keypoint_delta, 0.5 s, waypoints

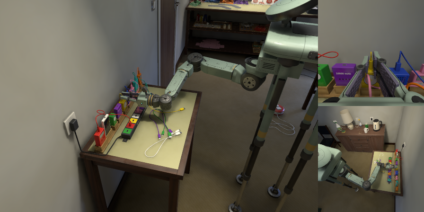R -201 751 1136, -97 1 25, 25 -2 97, 10. Base. Camera 872, 0 58 81, 100 0 0

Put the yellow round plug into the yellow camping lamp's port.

R500508500502505510497505491 B500500500
